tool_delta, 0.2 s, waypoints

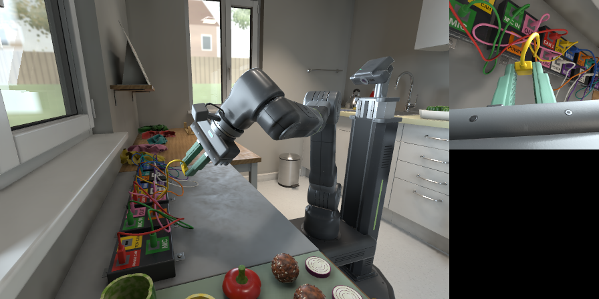R -85 163 483, -65 72 22, -49 -63 60, 19. Base. Camera 1103, 0 25 97, 100 2 0

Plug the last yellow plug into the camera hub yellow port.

R542500522510512524481 B500500500
